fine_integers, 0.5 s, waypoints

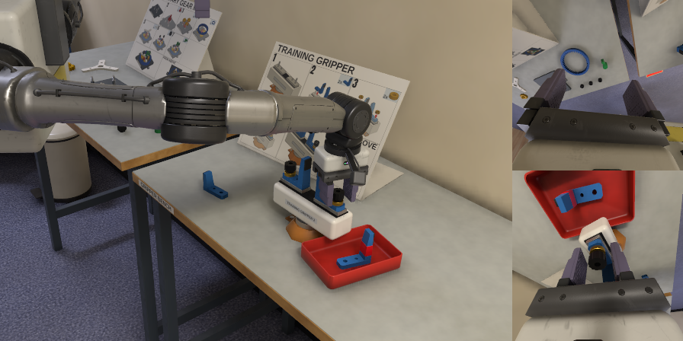R 666 -190 130, 0 0 -100, -96 -28 0, 41. L 392 453 341, 0 0 -100, 0 -100 0, 94. Base. Camera 432 -1179 745, 6 87 -49, 100 -6 2
66585,-18983,13003,25175,-18783,16,4054,39180,45317,34056,-31413,-19,-1,9400,0,0,0

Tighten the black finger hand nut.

66166,-19934,18295,26791,-16390,15,8054,39181,45320,34060,-31413,-19,-2,9400,8,-3,3
